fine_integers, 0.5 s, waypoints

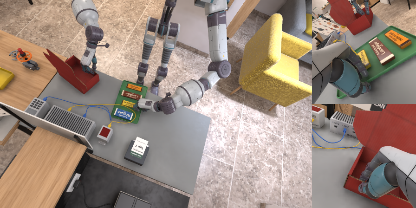R 444 -440 880, 9 16 -98, 86 -51 0, 0, tips 22 47 153, 30 65 155, 6 65 154. L 637 -65 826, 0 -13 -99, 12 98 -13, 16, tips 22 -39 154, 30 -76 155, 6 -76 155. Base. Camera 1130 -123 1992, -42 12 -90, -11 98 18
44430,-43962,87952,-26376,-15119,-2437,0,2161,4742,15313,2951,6462,15478,626,6541,15409,63715,-6482,82579,1926,31208,-2099,1621,2186,-3936,15370,2989,-7614,15487,629,-7580,15476,0,0,0

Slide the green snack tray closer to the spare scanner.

44423,-43969,87919,-26363,-15116,-2435,0,2499,7140,14412,2892,4799,14754,637,5894,15109,63076,-6188,82416,2114,31193,-3990,1627,2156,-3885,15362,3015,-7646,15486,631,-7524,15450,8,-2,2
